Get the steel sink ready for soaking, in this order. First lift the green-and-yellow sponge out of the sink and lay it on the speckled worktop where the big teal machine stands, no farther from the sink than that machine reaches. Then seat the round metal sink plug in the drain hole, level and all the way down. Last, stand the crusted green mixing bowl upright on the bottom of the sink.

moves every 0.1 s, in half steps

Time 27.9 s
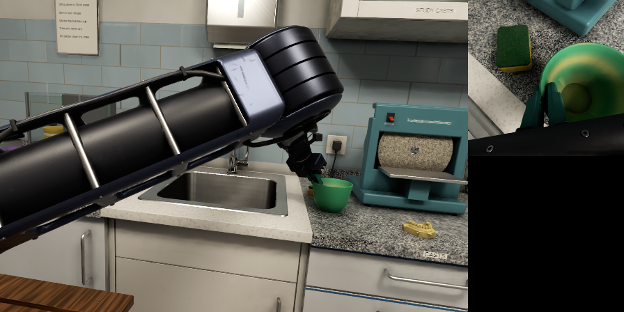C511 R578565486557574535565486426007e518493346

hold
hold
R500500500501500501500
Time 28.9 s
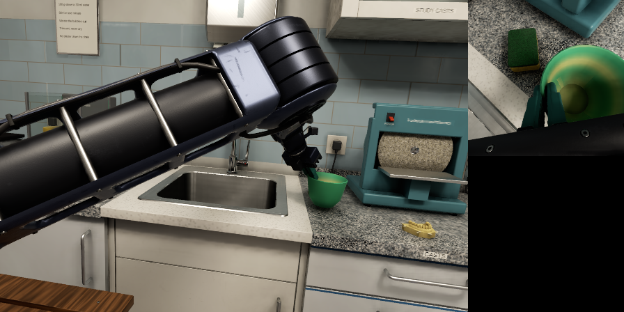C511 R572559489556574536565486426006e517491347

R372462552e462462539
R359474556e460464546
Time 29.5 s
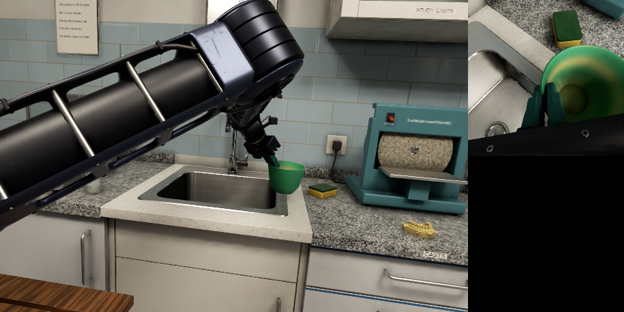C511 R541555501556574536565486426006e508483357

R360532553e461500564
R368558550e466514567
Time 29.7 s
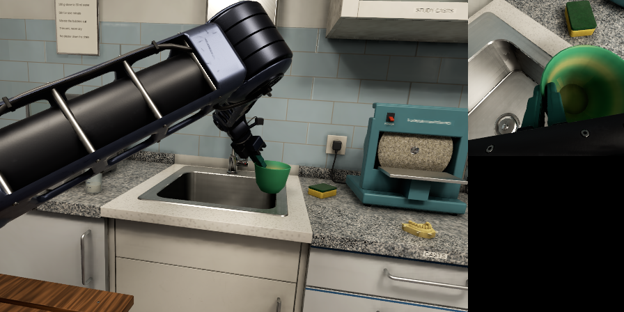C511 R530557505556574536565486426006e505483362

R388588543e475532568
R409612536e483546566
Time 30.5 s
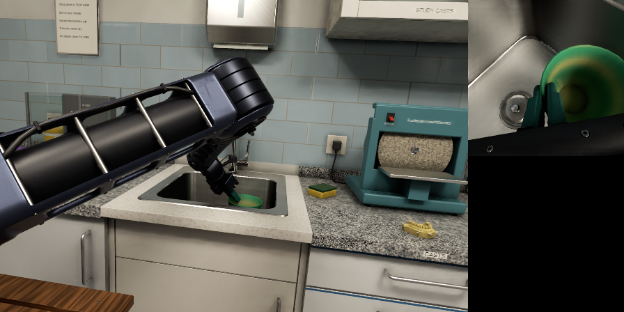C511 R512593513556575536565486426006e502499379

R487548503
hold
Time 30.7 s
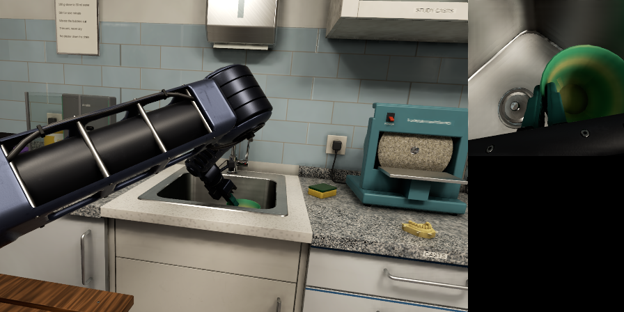C511 R511597513556575536565486426006e502502380

R499510499
R500502500
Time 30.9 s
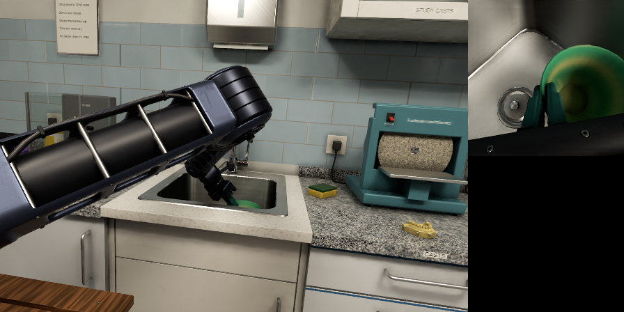C511 R510598513556575536565486426006e502502381

hold
hold
R501512499497500497500
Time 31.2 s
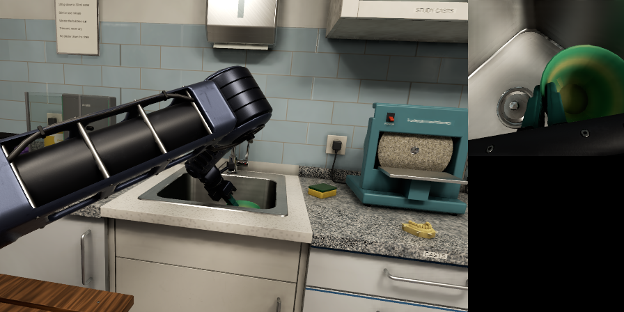C511 R511598513556575536565486426006e502502381

R503526497495500494500
R502538496493500493500
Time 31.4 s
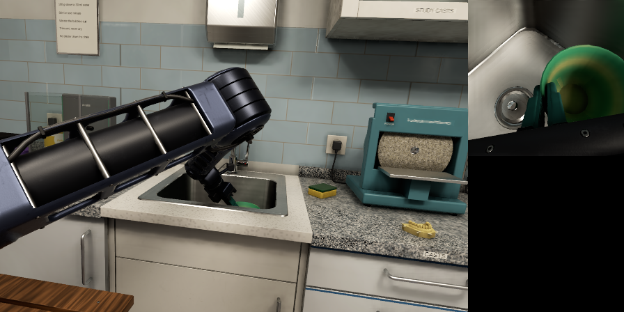C511 R511600513557574535565484426006e501503381

R502542496
R502538496496500496500e499524511
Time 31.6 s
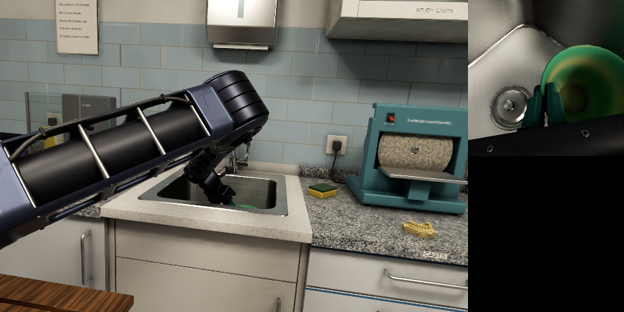C511 R511603513559574534565482426006e501504383

R501532499
R501520499
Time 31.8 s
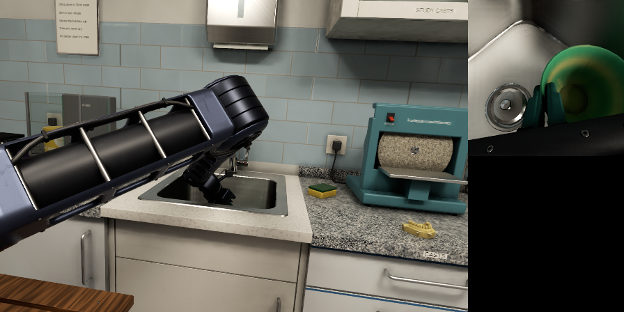C511 R511606512559574533565481426006e501506383

R500510500500500500532
hold
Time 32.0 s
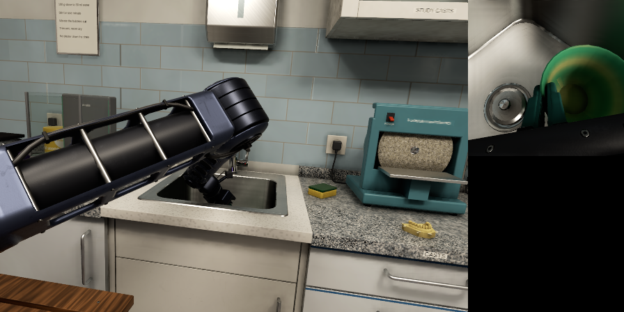C511 R511607512559574533565481426006e501507384

hold
hold
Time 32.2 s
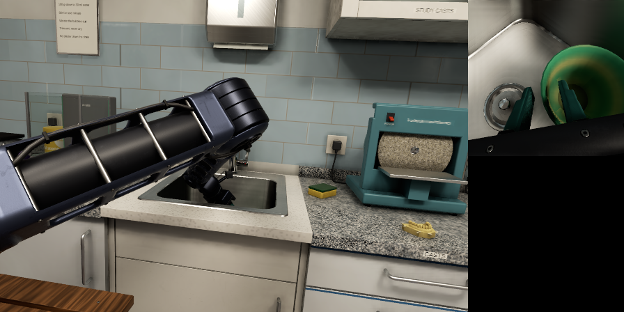C511 R511607512559574533565482426038e501507384

hold
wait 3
R492476497
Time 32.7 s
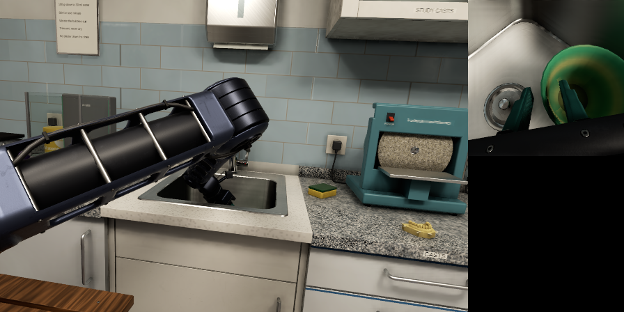C511 R511607512559574533565482426038e501507384

R484450491500500500505
R473414484e493440477
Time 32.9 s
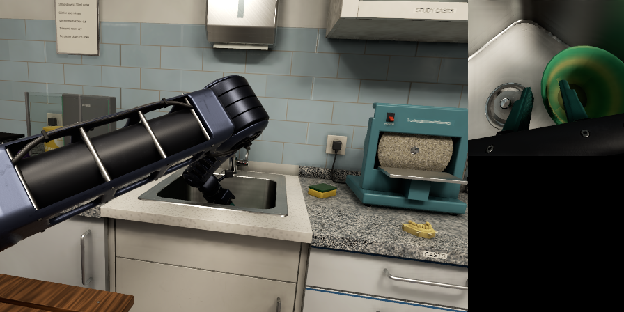C511 R510604512559574533565482426038e501505383

R469390477500500500533e492424467
R472372471e491414457
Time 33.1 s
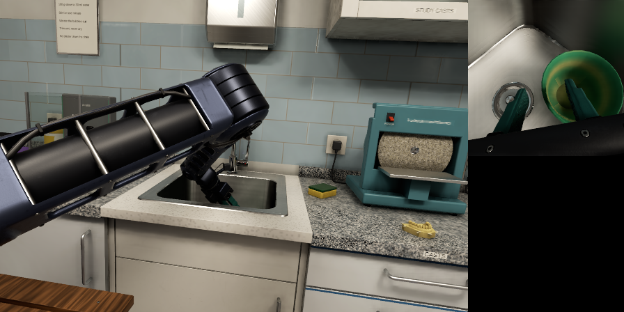C511 R509599511559574533565482426053e500500381

R478364466500500500534e490408450
R488368465e492412449
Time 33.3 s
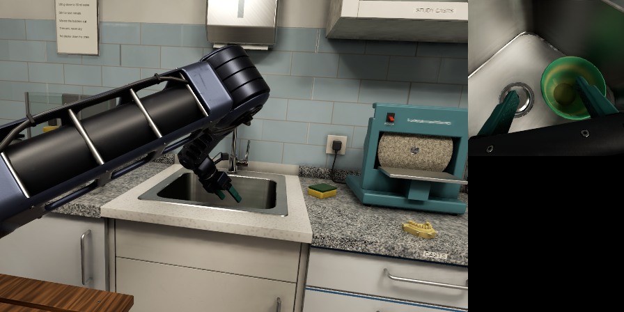C511 R506587508559573534565482426092e499493377

R495380464500500500518e492422449
R499404472e494438457
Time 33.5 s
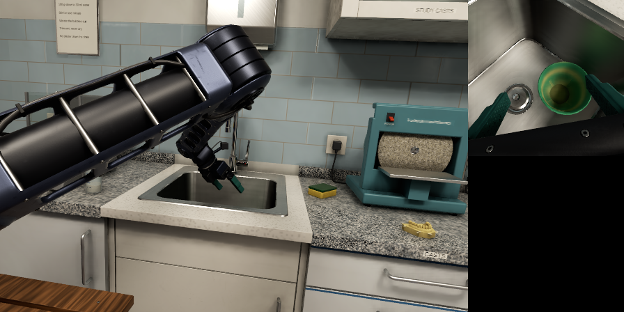C511 R505577506559573534565482426110e499486373

R501428477e495456467
R499456487
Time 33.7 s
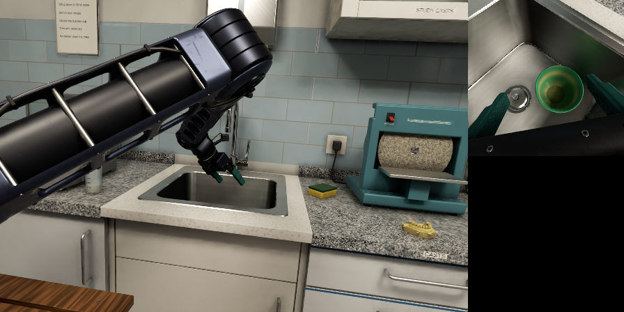C511 R505571504559573534565482426110e499482370

R500476494
R500490497
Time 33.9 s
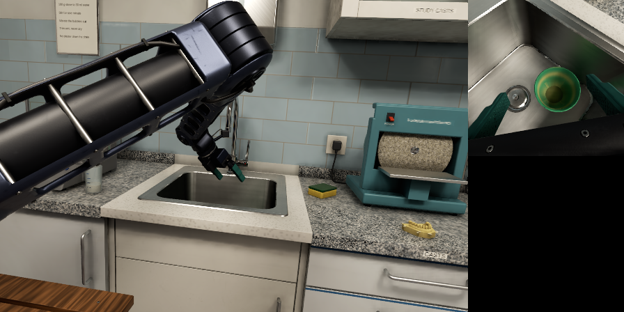C511 R505568503559573534565482426110e498480369

hold
hold
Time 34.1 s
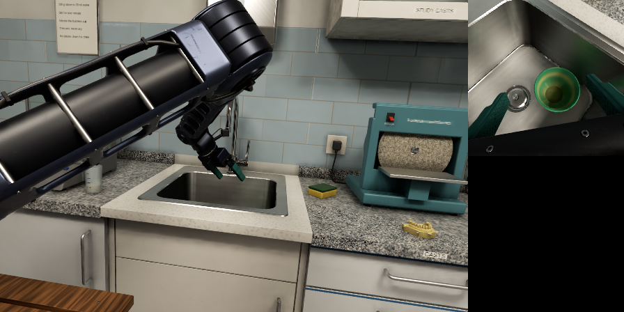C511 R505568503559573534565482426110e498480369

hold
hold
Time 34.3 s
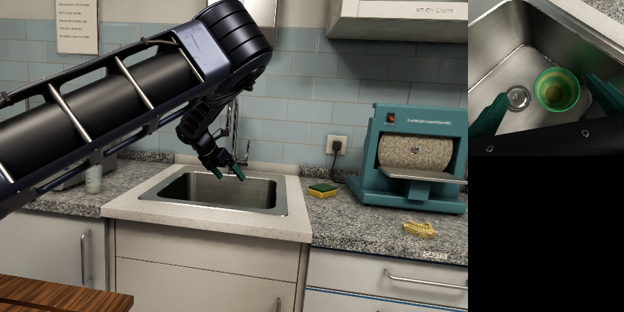C511 R505568503559573534565482426110e498480369

hold
hold
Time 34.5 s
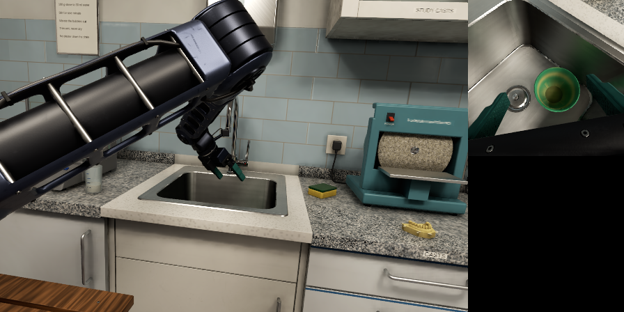C511 R505568503559573534565482426110e498480369

hold
hold
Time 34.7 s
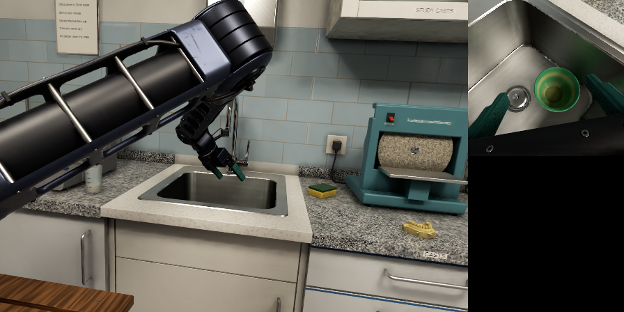C511 R505568503559573534565482426110e498480369

done
